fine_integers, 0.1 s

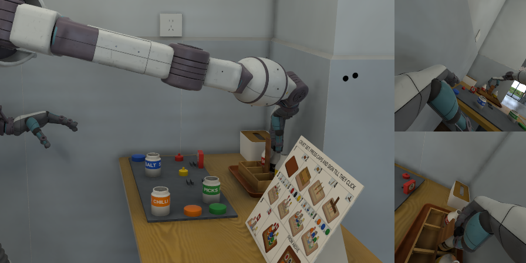R 886 -462 135, -1 0 -100, 74 68 -1, 27, tips 22 31 154, 35 77 155, 9 79 154. L 372 116 139, 35 -85 -38, -92 -25 -29, 119, tips 21 14 152, 30 -130 154, 6 -130 154. Base. Camera -663 -1641 672, 68 69 -25, 72 -70 2
88566,-46248,13472,-12586,-28729,59,2656,2154,3108,15383,3451,7680,15463,915,7927,15430,37245,11550,13939,16754,-15555,13869,11900,2139,1355,15193,2991,-12965,15358,577,-13017,15447,0,0,0

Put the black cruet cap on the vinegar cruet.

88566,-46239,15243,-12591,-28727,17,3343,2154,2710,15383,3452,8428,15463,915,8576,15430,37236,11530,13856,16762,-15548,13853,11900,2138,1351,15194,2994,-12959,15360,576,-13010,15448,-12,-11,-2
